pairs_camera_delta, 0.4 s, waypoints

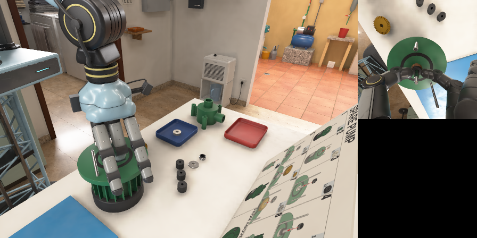R -150 73 513, -4 86 51, 51 45 -73, 17, tips 0 -22 158, 30 124 157, 0 18 161, -30 124 157. Base. Camera 467, 3 -86 -51

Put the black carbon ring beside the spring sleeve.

position x=+0 y=-1 z=+0 grip=-15 thumb thumb_x=+0 thumb_y=+2 thumb_z=-2 index index_x=+0 index_y=-7 index_z=+6 middle middle_x=+0 middle_y=-5 middle_z=-3 ring ring_x=+0 ring_y=-7 ring_z=+6 | base forward=+0 left=+0 turn_left=+0.0
